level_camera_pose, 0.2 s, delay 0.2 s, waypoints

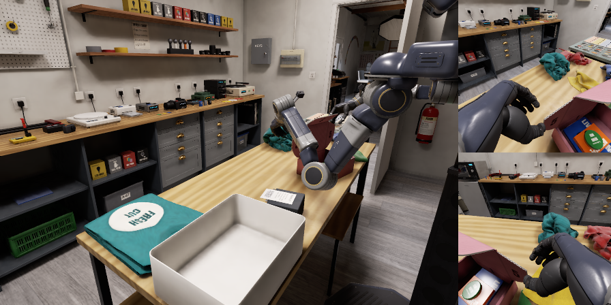R 580 309 1382, -43 79 -44, -74 -3 67, 29, tips 15 25 125, 21 69 126, 4 69 125, -13 69 122, -28 71 110. L 273 308 1145, 53 79 30, 46 2 -89, 30, tips 15 -25 125, 21 -70 126, 4 -69 126, -12 -70 122, -28 -72 109. Base. Camera 1336, 0 33 94, 100 1 0
R645577596457579456426497567029t500500500i500500500m500500500r500500500l500500500 L568577536553579530546502411030t500500500i500500500m500500500r500500500l500500500 B500500500

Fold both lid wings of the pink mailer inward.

R644581594457579456426497567022t500504499i500497500m500499500r500497500l500498500 L570579537553579530547503412021t501496499i500503499m500503499r500503500l500503500
